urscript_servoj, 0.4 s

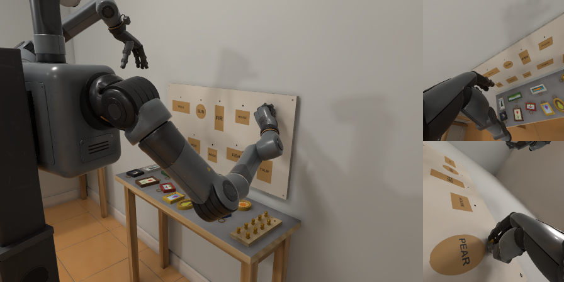R joints 13 37 -7 88 10 28 -23, 703 -353 416, 98 -13 12, 1 73 69, 0, tips 18 43 120, 25 64 126, 6 51 122, -14 43 56. L joints 85 77 -39 103 -96 98 -135, 503 168 585, 0 0 -100, -100 0 0, 96, tips 17 13 122, 29 -106 123, 6 -107 125, -18 -107 121. Torso joints 688. Base. Camera -380 -667 596, 85 46 -26, 48 -88 2
servoj([0.2205, 0.6431, -0.1178, 1.5349, 0.1729, 0.4906, -0.4067]) # right
rq_move(255) # right
set_thumb([0.018, 0.043, 0.120]) # right
set_index([0.025, 0.064, 0.126]) # right
set_middle([0.006, 0.051, 0.122]) # right
set_ring([-0.014, 0.043, 0.056]) # right
servoj([1.4875, 1.3463, -0.6767, 1.8009, -1.6687, 1.7181, -2.3642]) # left
rq_move(0) # left
set_thumb([0.017, 0.013, 0.122]) # left
set_index([0.029, -0.106, 0.123]) # left
set_middle([0.006, -0.107, 0.125]) # left
set_ring([-0.018, -0.107, 0.121]) # left
set_torso([0.688])
set_base([0.000, 0.000, 0.0000])

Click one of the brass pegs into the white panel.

servoj([0.1981, 0.6420, -0.1133, 1.5708, 0.1863, 0.4761, -0.4277]) # right
rq_move(171) # right
set_thumb([0.017, 0.021, 0.123]) # right
set_index([0.026, 0.073, 0.124]) # right
set_middle([0.006, 0.074, 0.124]) # right
set_ring([-0.014, 0.042, 0.062]) # right
servoj([1.4872, 1.3480, -0.6756, 1.8002, -1.6675, 1.7179, -2.3658]) # left
set_base([0.000, 0.000, -0.0001])
